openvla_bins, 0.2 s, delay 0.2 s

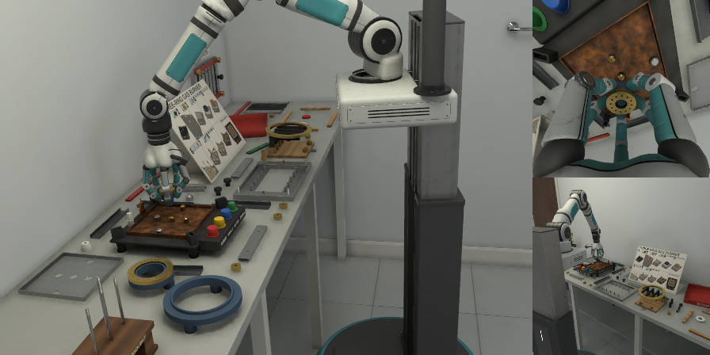R -267 45 1580, 8 92 37, -99 2 15, 34, tips 0 -25 145, 24 -7 146, 14 20 145, -14 21 145, -23 -8 145. Base. Camera 735, -8 -92 -37

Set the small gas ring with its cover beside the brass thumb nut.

128 128 128 128 128 128 30 128 128 128 128 128 128 128 128 128 128 128 128 128 128 128 128 128 128
